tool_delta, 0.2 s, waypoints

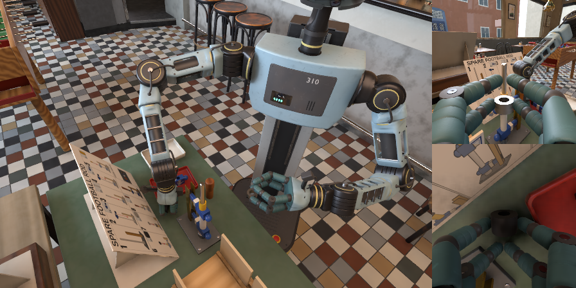R -143 827 495, 0 100 0, 1 0 100, 29, tips 19 -22 131, 19 23 131, -19 8 131, -19 -9 131. L 122 544 383, -99 0 12, 12 0 99, 4, tips 19 11 129, 19 -9 128, -19 -18 131, -19 19 131. Base. Camera 847, 2 70 71, 100 -3 0

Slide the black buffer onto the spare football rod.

R500500500500500502498t500500500i500500500m500498500r500503500 L500500500499500499499t500500500i500501499m500509497r500491497 B500500500
